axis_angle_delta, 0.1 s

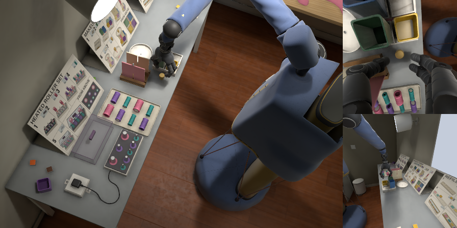R 661 103 97, -1 -1 -100, -100 -8 1, 51, tips 0 -37 176, 15 36 178, -15 36 178. Base. Camera 70 1019 1680, 21 -41 -89, -78 -62 10

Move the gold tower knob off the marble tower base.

position: 0.0 0.2 -0.5; rotation: 0.72 -0.05 -0.70 1.1; thumb: 0.0 0.0 0.0; index: 0.0 0.0 0.0; middle: 0.0 0.0 0.0
base: 0.0 0.0 0.0
